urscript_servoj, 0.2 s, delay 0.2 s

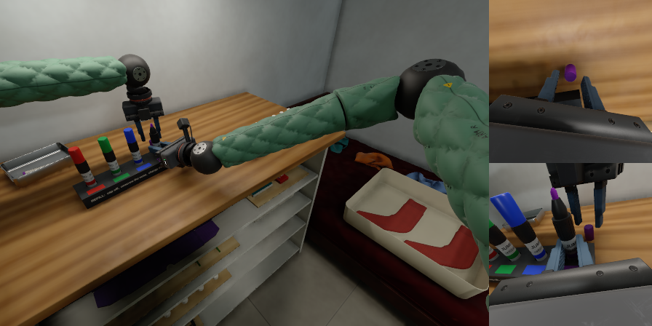R joints 100 18 -113 110 -14 -33 -65, 747 264 57, 53 83 -18, 84 -54 0, 21. L joints 105 50 -105 96 99 -85 -113, 825 307 53, 0 0 -100, 37 -93 0, 40. Torso joints 443. Base. Camera 150 2 437, 80 -1 -60, -1 -100 0
servoj([1.7390, 0.3090, -1.9743, 1.9176, -0.2520, -0.5820, -1.1296]) # right
rq_move(207) # right
servoj([1.8412, 0.8653, -1.8395, 1.6840, 1.7275, -1.4869, -1.9714]) # left
rq_move(161) # left
set_torso([0.443])
set_base([0.000, 0.000, 0.0000])

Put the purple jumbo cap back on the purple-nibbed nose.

servoj([1.7423, 0.3094, -1.9746, 1.9191, -0.2494, -0.5821, -1.1300]) # right
rq_move(255) # right
servoj([1.8227, 0.8641, -1.8690, 1.6916, 1.7119, -1.4436, -1.9658]) # left
set_torso([0.441])
set_base([0.000, 0.000, -0.0002])
